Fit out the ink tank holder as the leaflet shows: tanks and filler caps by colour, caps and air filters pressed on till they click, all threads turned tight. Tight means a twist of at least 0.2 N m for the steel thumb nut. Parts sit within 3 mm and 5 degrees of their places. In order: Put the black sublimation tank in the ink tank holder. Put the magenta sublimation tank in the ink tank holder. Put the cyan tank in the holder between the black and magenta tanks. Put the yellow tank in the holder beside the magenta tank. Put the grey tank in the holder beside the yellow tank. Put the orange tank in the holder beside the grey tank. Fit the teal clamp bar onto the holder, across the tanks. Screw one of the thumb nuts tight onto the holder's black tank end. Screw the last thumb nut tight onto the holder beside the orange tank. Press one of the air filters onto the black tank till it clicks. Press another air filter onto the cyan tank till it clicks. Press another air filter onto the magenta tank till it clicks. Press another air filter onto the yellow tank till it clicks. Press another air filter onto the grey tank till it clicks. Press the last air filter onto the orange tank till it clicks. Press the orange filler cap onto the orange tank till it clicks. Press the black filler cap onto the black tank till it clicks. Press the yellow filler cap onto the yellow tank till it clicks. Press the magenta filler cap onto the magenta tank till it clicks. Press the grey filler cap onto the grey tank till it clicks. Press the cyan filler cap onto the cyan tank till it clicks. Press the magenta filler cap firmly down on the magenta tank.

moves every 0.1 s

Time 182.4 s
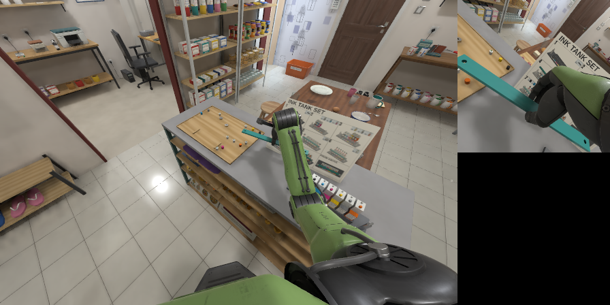C549 R555624377498600502544499590021t515529624i523566624m506564625r490543555e561617294

B500500414
B500500416
B500500419
B500500422
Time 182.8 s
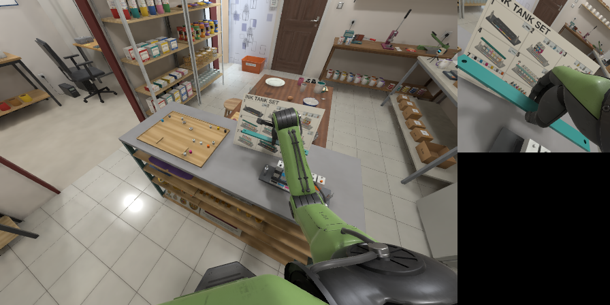C549 R554624377498600502544499590021t515529624i523566624m506564625r490543555e561617294

B500500426
B500500430
B500500435
B500500440
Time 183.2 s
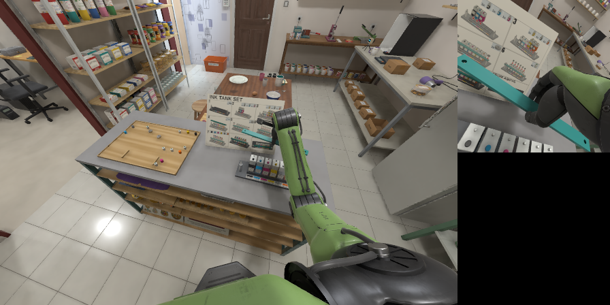C549 R554624377498600502544499590021t515529624i523566624m506564625r490543555e561617294

B500500447
B500500454
R499499500 B500500461
B500500468
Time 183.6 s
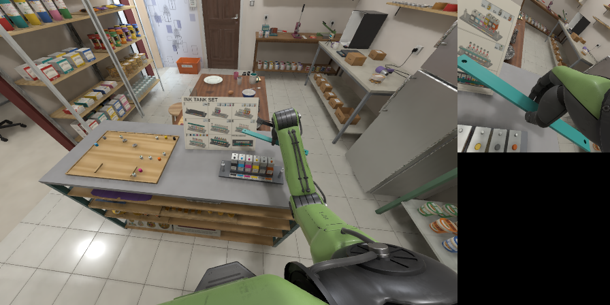C549 R554624377498600502544499590021t515529624i523566624m506564625r490543555e561617295

B500500476
B500500484
R499500500
hold
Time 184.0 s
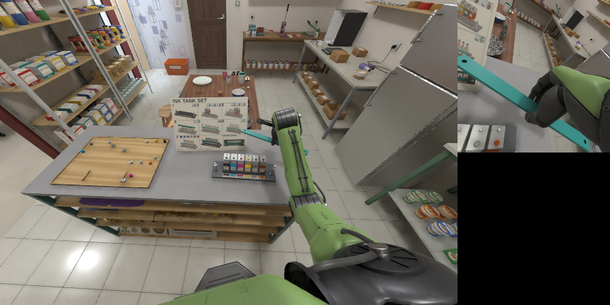C549 R554624377498600502544499590021t515529624i523566624m506564625r490543555e561617295

hold
hold
hold
R486500497501495500500
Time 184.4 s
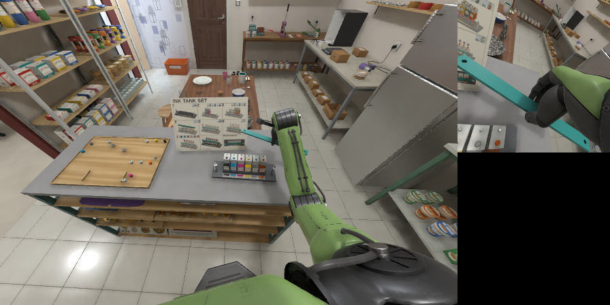C549 R554624377498600502544499590021t515529624i523566624m506564625r490543555e561617295

R471502494501489501500
R462502492501486501500
R459502491501485501500
R459505490501484501500
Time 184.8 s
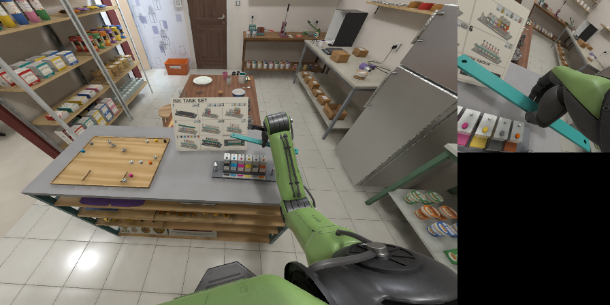C549 R540625374497600503527498596021t515529624i523566624m506564625r490543555e553621292

R460508489501483500500t502519494m499486494
R463510489501482498500
R468512490501482497500
R480516493500488498500
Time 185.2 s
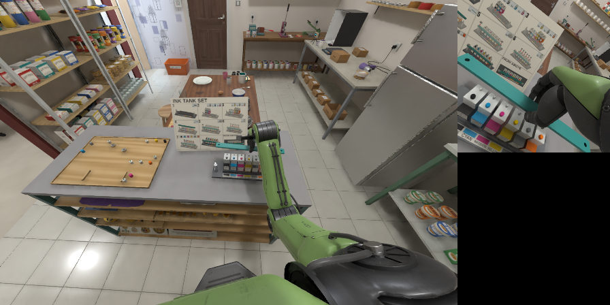C549 R525630369499600503502497600021t516529624i523566624m506564625r490543555e543626287

R492518497
R498519499
R499515500t499519494
R499509500
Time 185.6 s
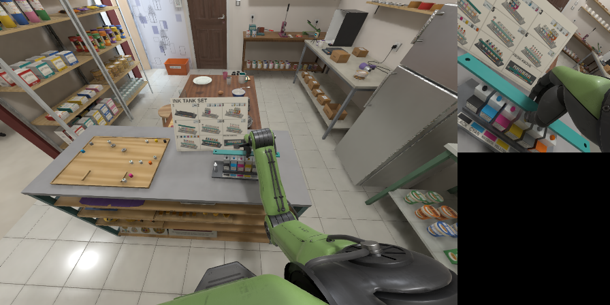C549 R523637369499600503497497600021t516529624i523566624m506564625r490543555e542628283

hold
R500500500
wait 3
R500499500
R501499500
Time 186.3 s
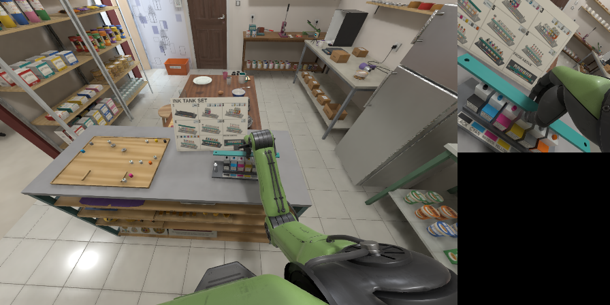C549 R523638369499600503498497600021t516529624i523566624m506564625r490543555e542628283

hold
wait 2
R499500500
R499501501499500500500
R499502501499501501500
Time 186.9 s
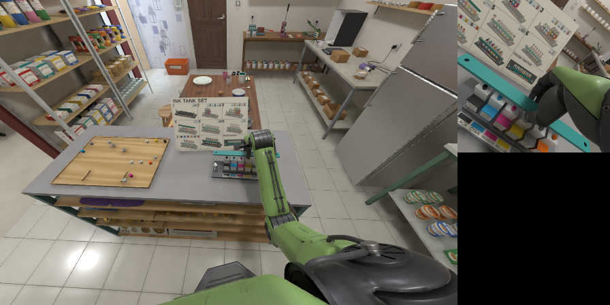C549 R523638369499600503498497600021t516529624i523566624m506564625r490543555e542628283

R499503501499501501500t498519494
R499503500
R500502500499500500500
R500502500
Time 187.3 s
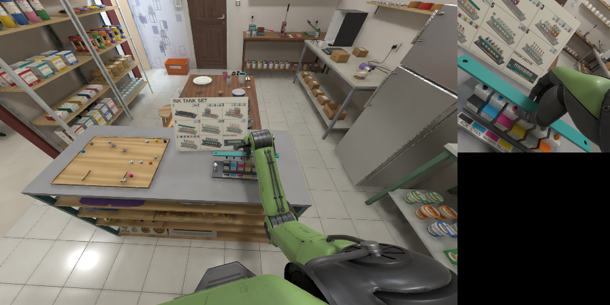C549 R523639369498600501499499600021t515529624i523566624m506564625r490543555e542628283

R500503500499501500500t499514496i500496499m500490496
R499505500t500505499i500499500m500496499
R499507500t500499500i500501500m500501500
R500505500500500500500t500498500i500502500m500502500
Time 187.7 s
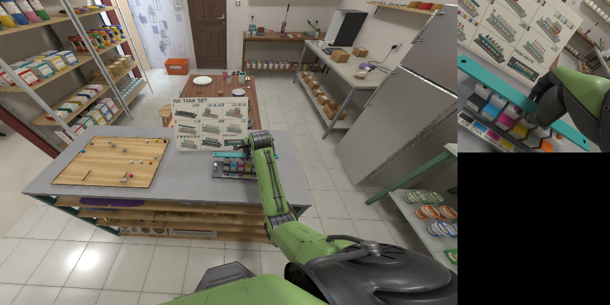C549 R523641369498600500499500600023t515528624i523567624m506565626r490543555e542628283

Rt500497500i500504500m500503500
Rt500496500i500505500m500504500
R500498500t500494500i500506501m500507500r500498505
R500486500i500503501r500499506
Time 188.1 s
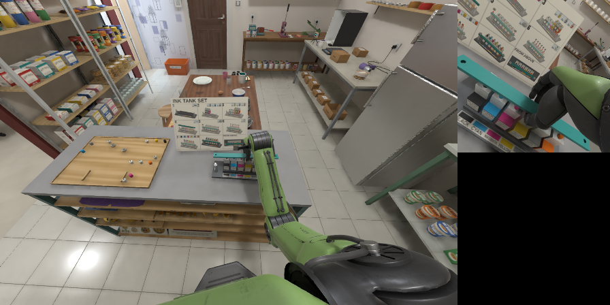C549 R523642369498600500499500600033t515523624i523572624m506570626r490542556e542628283

R498473500t500496500m500504500r500500507
R491470503499497499500t500496500i501502500m500503499r500499506
R483475506497493499500
R478482508497491499500m500502500
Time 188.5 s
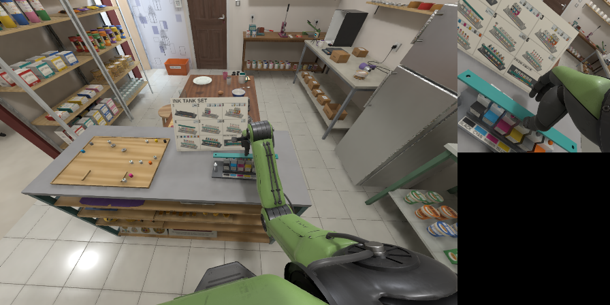C549 R520631370499600499495501600041t515518624i524575625m506575625r490541565e538624290

R478488508499492499500r500500501
R486494505500495500500r500500501
R495498502
hold
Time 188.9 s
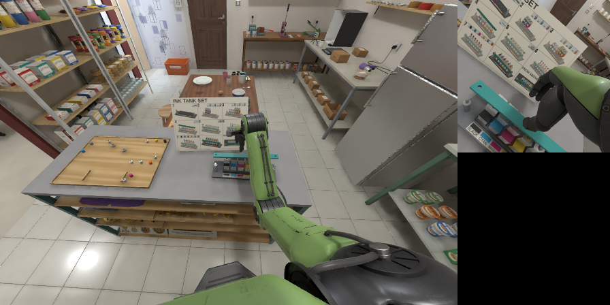C549 R514627373499600497487503599043t515518624i524575625m506576625r490540566e534621293

hold
B500500495
B500500482
B500500463
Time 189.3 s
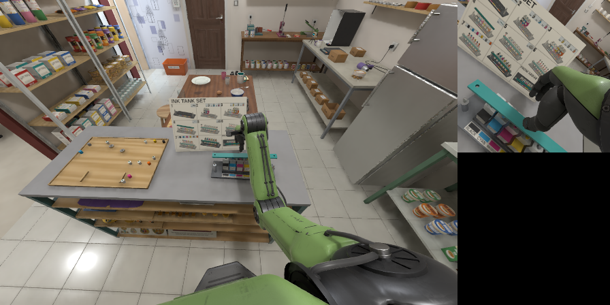C549 R514627373499600497487502599043t515518624i524575625m506576625r490540566e534621293

R502500499 B500500448
B500500438
B500500435
B500500439
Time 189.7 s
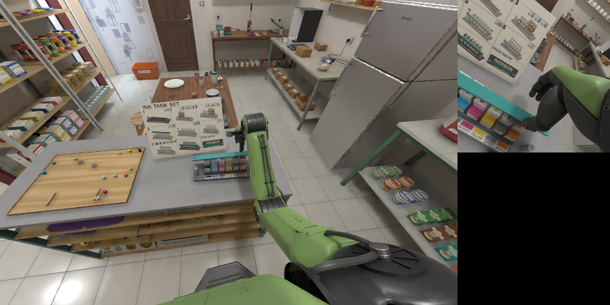C549 R514628372499600497487502599043t515518624i524575625m506576625r490540566e534621293

B500500452
B500500469
B500500487
R498500501
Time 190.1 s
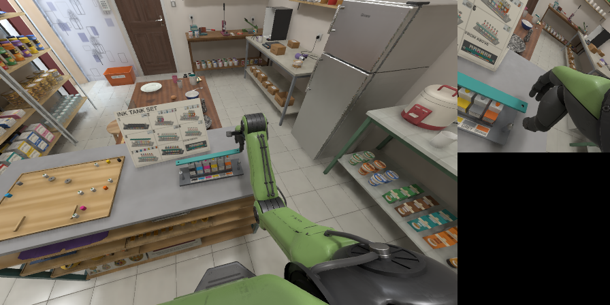C549 R514628372499600498487502599043t515518624i524575625m506576625r490540566e533621293

hold
hold
hold
R499501501500499500500
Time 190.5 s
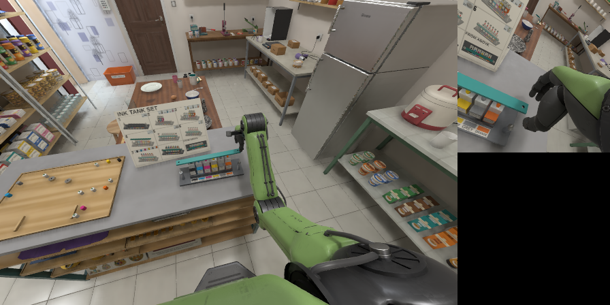C549 R514628373499600497487502599043t515518624i524575625m506576625r490540566e534621293

R491508505502496500500
R483516508503493499500
R487518506502494499500
R495515502
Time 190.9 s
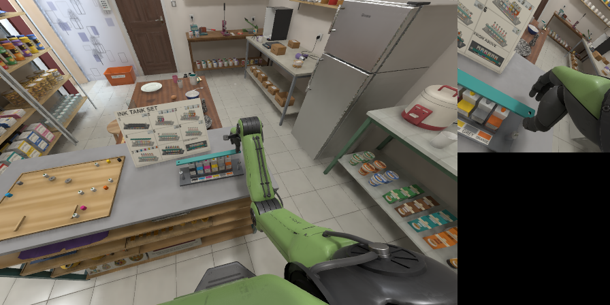C549 R509633375500600500480500598043t515518624i524575625m506576625r490540566e531622291

R500509500
hold
hold
hold
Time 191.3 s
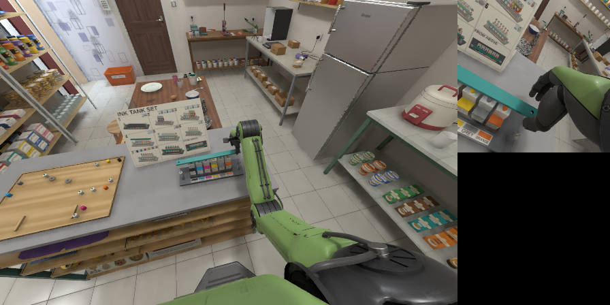C549 R509635375500600500479500598043t515518624i524575625m506576625r490540566e531623291

R498506503500497498500
R498513505501495497500
R498516504
R499515501
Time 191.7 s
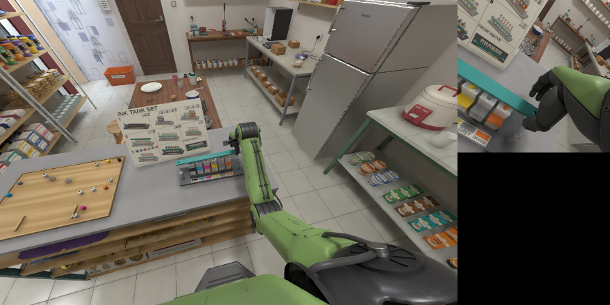C549 R509639377503600501475500597043t515518624i524575625m506576625r490540566e531623290

R499508500
R500503499
hold
Rt500504500i500497500m500496500
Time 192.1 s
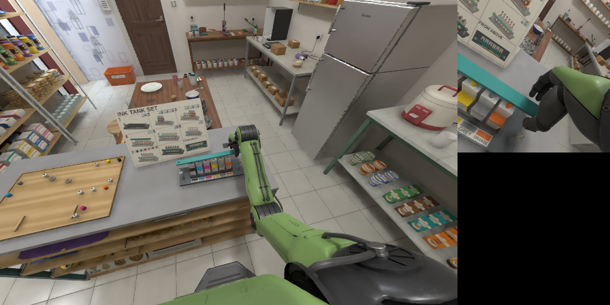C549 R509642377503600501475500597043t515518624i524575625m506576625r490540566e531624289

Rt500505500i500496500m500495500
Ri500496500m500495500
Rt500504500i500496500m500495500
Rt500504500i500496500m500495500
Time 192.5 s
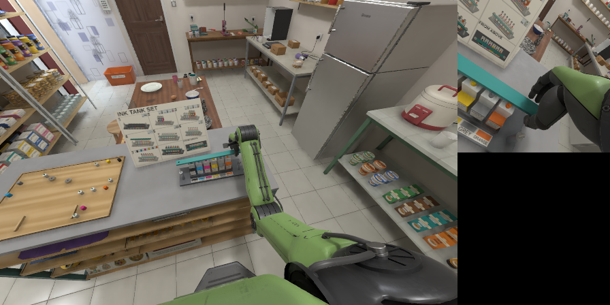C549 R509642377503600501475500597033t515523624i524571625m506570625r490540566e531624289

Rt500504500i500496500m500495500
Rt500504500i500496500m500495500
Rt500504500i500496500m500495500
Rt500501500i500496500m500499500
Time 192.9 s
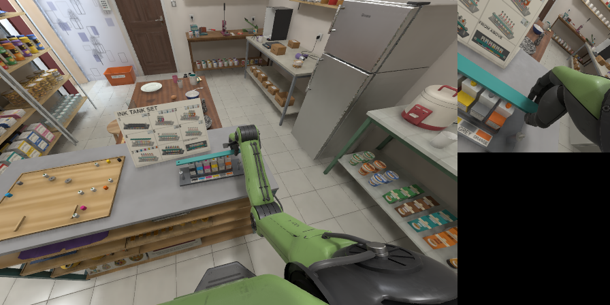C549 R509642377503600501475500597024t515526624i524566625m506565626r490540566e531624289

Rt500499500i500496500
Rt500504499i499499500m500497499
Rt501514497i499496499m500493498r500500498
Rt502523494i498493498m500489496r500500497
Rt502524492i499490497m499488495
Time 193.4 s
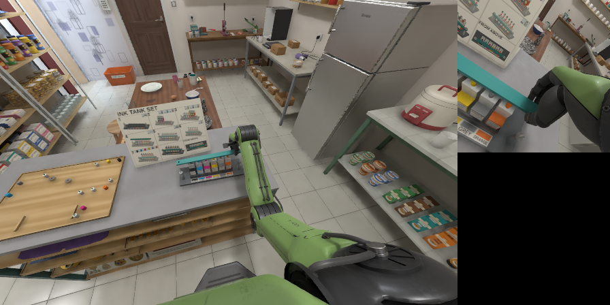C549 R509641377503600501475500597021t515528624i523564625m507564626r490540564e531624289

Rt502524492i499489496m499487494r500500497
R500500499499501500500r500500497
R500499497499502501500
R501499492500502502500r500500497
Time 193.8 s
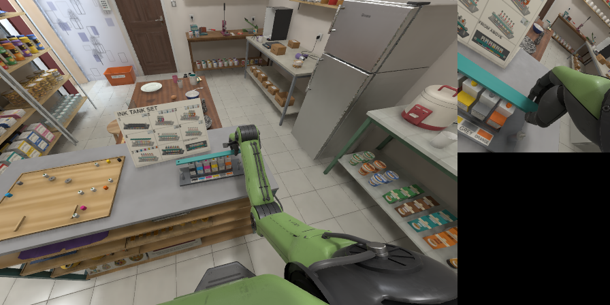C549 R509641376502600500476500597020t515528624i524564625m506564625r490540561e531624289

R502500487500502501500
R503500485500501501500
R503500485500501501500m499487495r500501498
R503500486500501501500
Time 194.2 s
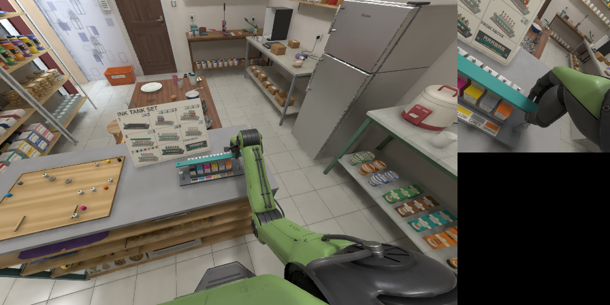C549 R510641370500600501478499598020t515528624i524564625m506564625r490541558e532627284

R503501487499501501500
R502500491r500501499
hold
R499499500500500500500
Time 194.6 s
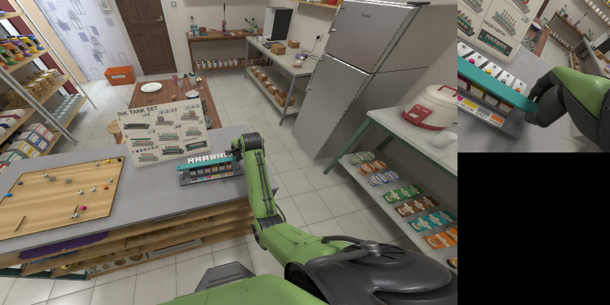C549 R511642366500600500480500598020t515528624i524564625m505563625r490542557e533628281

Rr500501499
hold
hold
hold
R499500500
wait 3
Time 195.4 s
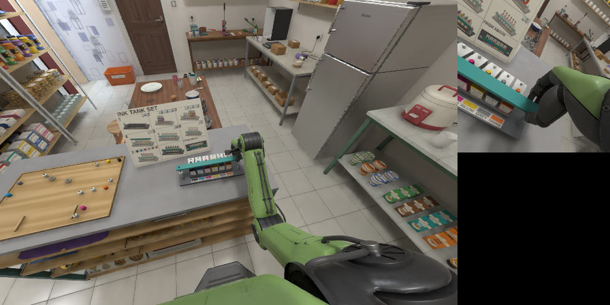C549 R511642367499600500479500598020t515528624i524564625m505563625r490543556e533628281

R499502499
R499504498
R499504499
R499502499500499500500
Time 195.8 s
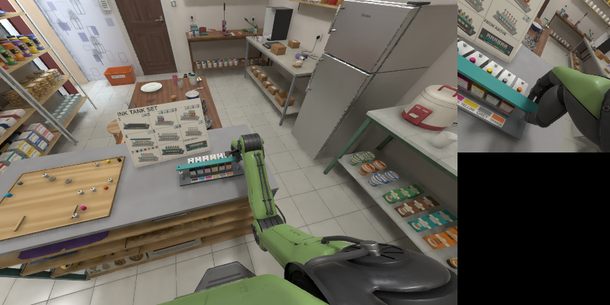C549 R510643366499600500479500598020t515528624i524564625m505563625r490543556e533629281

R499501499500499499500
hold
R500500500500500500500
R500500500500501501500
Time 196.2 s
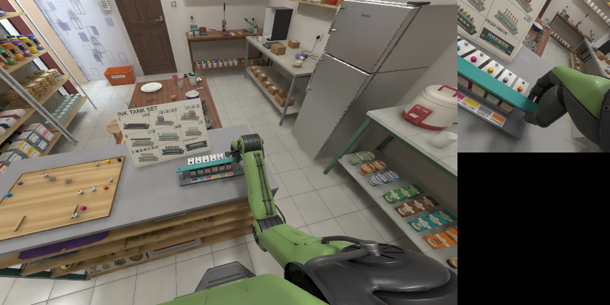C549 R510643366500600500478500598020t515528624i524564625m505563625r490543556e533629280

hold
R500499500500501501500
R500499500500502501500
R500500500500502501500
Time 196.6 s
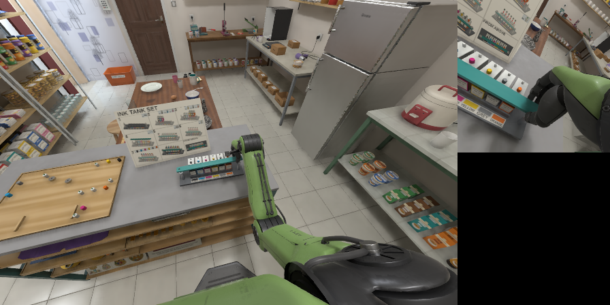C549 R510643366498600500481500598020t515528624i524564625m505563625r490543556e533629280

R500500500500502501500
R499500500500502501500
R499499500500502501500
R500500500499502501500
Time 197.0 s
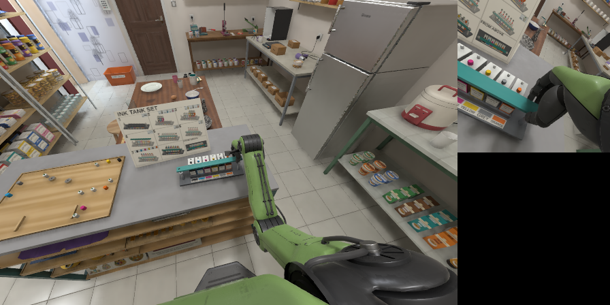C549 R510643366497600500483500599020t514528624i524563625m505564625r490543556e533629280

R500500500
R500500500500501501500
R500501500500500500500
R500503500500499499500
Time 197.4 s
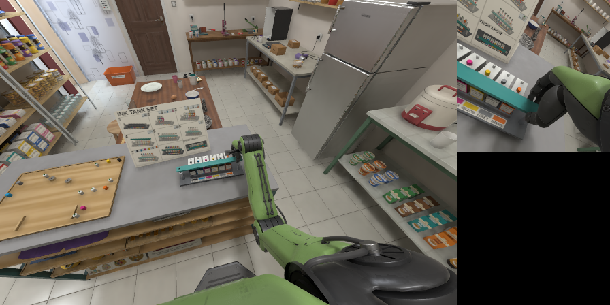C549 R510644366497600499483500599020t514528624i524563625m505564625r490543556e533629280

R499504500501497498500
R499505500
R500503500500499499500
R500501500
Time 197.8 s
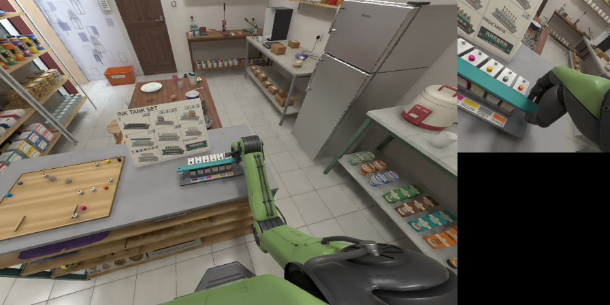C549 R510645366498600500481500598020t514528624i524563625m505564625r490543556e533629280

R500501500
R499503500
R499504500
R500503500
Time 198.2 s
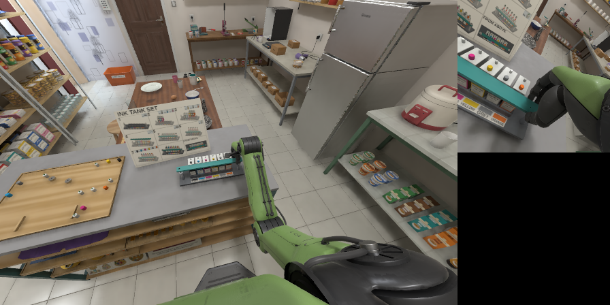C549 R510646367498600500481500598020t514528624i524563625m505563625r490543556e533629279

R500504500
R500504500
R499502500
hold
hold
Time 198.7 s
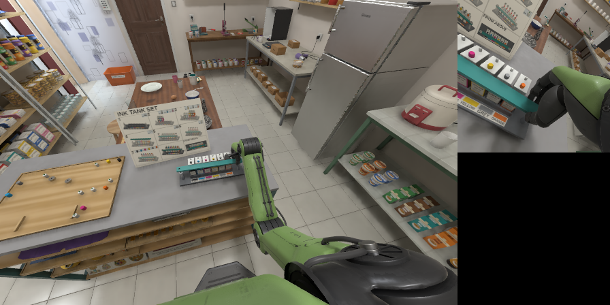C549 R510647366498600500481500598020t514528624i524563625m505564626r490543556e533630279

R499499500500499499500
hold
R500499500500499499500
R500500500501499499500
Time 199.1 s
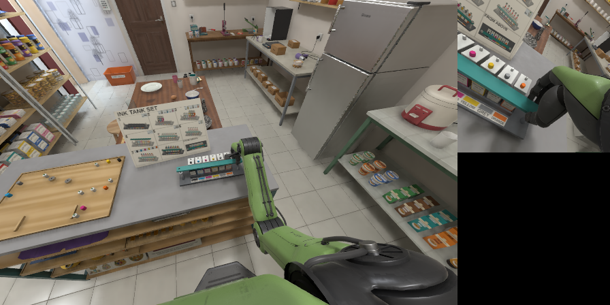C549 R510647366499600500479500598020t514528624i524564625m505563626r490543556e533629279

hold
R500500500500501500500
hold
R500499500500502501500
